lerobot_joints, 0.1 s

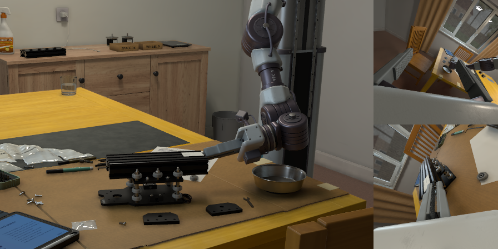R joints 26 31 -68 35 40 -90 -36, 376 -616 86, -24 -94 -23, -70 33 -63, 7. L joints 55 47 -77 83 -6 37 -107, 602 88 359, 29 -95 -7, -93 -30 23, 104. Torso joints 786. Camera 1569 -1295 521, -85 45 -26, 46 89 3
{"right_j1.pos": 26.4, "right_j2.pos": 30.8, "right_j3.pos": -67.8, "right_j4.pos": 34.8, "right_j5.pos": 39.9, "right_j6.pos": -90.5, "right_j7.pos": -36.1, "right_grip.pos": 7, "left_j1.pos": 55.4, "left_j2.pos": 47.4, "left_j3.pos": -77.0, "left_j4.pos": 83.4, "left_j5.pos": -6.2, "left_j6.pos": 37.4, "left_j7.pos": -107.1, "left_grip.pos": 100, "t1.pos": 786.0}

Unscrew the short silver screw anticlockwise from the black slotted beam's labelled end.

{"right_j1.pos": 26.8, "right_j2.pos": 34.3, "right_j3.pos": -69.0, "right_j4.pos": 40.9, "right_j5.pos": 26.9, "right_j6.pos": -93.8, "right_j7.pos": -54.4, "right_grip.pos": 6, "left_j1.pos": 55.4, "left_j2.pos": 47.4, "left_j3.pos": -77.0, "left_j4.pos": 83.3, "left_j5.pos": -6.2, "left_j6.pos": 37.5, "left_j7.pos": -107.1, "left_grip.pos": 100, "t1.pos": 786.0}
